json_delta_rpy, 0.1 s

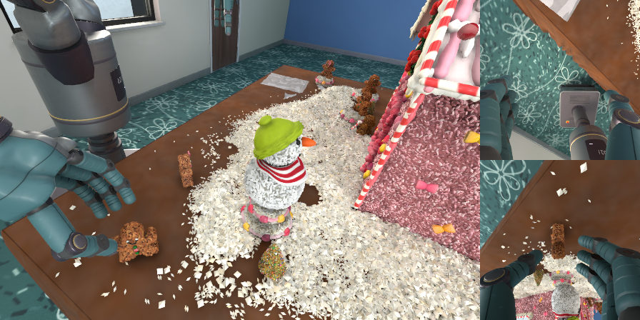R 333 -863 890, 42 6 -91, -13 99 0, 80, tips 0 -55 232, 37 53 234, 0 53 235, -37 53 235. L 715 266 1084, 0 0 -100, 0 -100 0, 202, tips 0 120 232, 37 -117 234, 0 -117 234, -37 -117 234. Camera 529 -1196 1307, 17 76 -62, 98 -17 6

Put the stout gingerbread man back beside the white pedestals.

{"right": {"position": {"x": 4.8, "y": -1.2, "z": -9.7}, "grip": 0.35, "thumb": {"thumb_x": 0.0, "thumb_y": 1.0, "thumb_z": 0.0}, "index": {"index_x": 0.0, "index_y": -1.0, "index_z": 0.0}, "middle": {"middle_x": 0.0, "middle_y": -1.2, "middle_z": 0.0}, "ring": {"ring_x": 0.0, "ring_y": -1.2, "ring_z": 0.0}}}
